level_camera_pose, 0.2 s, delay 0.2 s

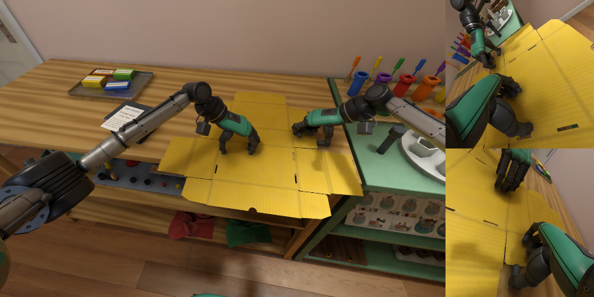R 268 474 459, -6 100 3, -88 -7 47, 31, tips 16 15 108, 16 78 107, 6 44 74, -10 40 66, -22 39 60. L 39 460 410, 1 100 0, -100 1 -2, 64, tips 15 -5 124, 21 -85 125, 4 -84 125, -12 -87 122, -28 -89 109. Base. Head 10 43. Camera 1336, -1 74 67, 100 2 0
R567619365494600503412493547031t500500500i500500500m500500500r500500500l500500500 L510615352501600500400501498064t500500500i500500500m500500500r500500500l500500500 B500500500 E500500

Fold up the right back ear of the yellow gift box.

R564612366493600503412493547029t501502499m500500499l501500500 L509619352500600499400500498062t501497500i500501500m500499500l500501500 E500499
